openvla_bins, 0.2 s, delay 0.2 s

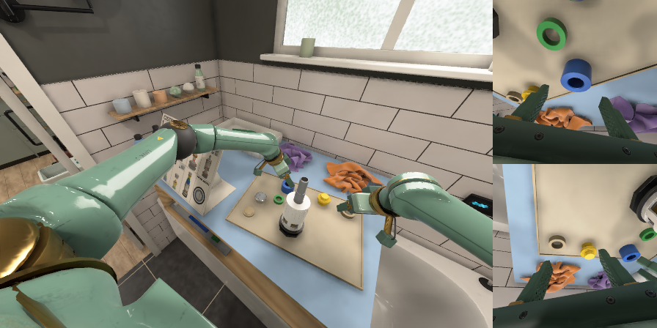R 335 139 510, 5 37 93, -100 -3 7, 74. L 171 57 693, 50 61 62, -22 -60 77, 80. Base. Camera 1444, 0 -78 -63

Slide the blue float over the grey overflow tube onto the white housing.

128 128 128 128 128 128 170 133 139 139 128 128 128 186 128 128 128
